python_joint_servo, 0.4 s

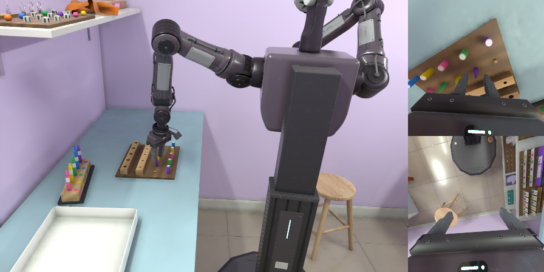R joints 144 1 -132 118 -32 33 -158, 375 -4 243, 0 0 -100, 0 100 0, 110. L joints 45 129 -108 120 -25 -7 141, 100 557 60, 6 14 -99, -90 43 0, 36. Torso joints 771. Base. Camera -1087 207 730, 90 11 -42, 14 -99 5
right.servo_j([2.519, 0.024, -2.311, 2.052, -0.558, 0.576, -2.750])
right.gripper.move(0.110)
left.servo_j([0.783, 2.244, -1.885, 2.100, -0.428, -0.116, 2.469])
left.gripper.move(0.036)
torso.move(0.771)
base.move(0.000, 0.000, 0.000)

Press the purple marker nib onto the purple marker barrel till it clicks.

right.servo_j([2.519, 0.026, -2.311, 2.054, -0.558, 0.575, -2.750])
left.servo_j([0.798, 2.166, -1.949, 2.052, -0.372, -0.148, 2.471])
left.gripper.move(0.022)
